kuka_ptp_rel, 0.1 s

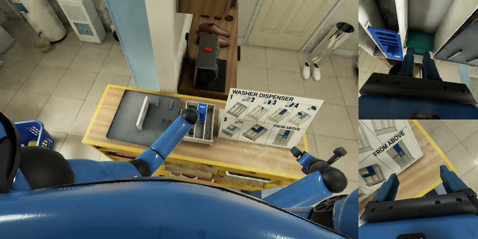R joints 55 -13 121 18 -74 153, 358 -498 190, 56 -28 -78, -46 -89 -2, 94. L joints -29 9 77 -19 -55 35, 569 15 72, 59 -1 -81, 1 100 -1, 23. Torso joints 845. Base. Head 9 63. Camera 92 9 907, 45 7 -89, 15 -99 0

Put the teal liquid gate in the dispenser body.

L: GRIP(37.7)
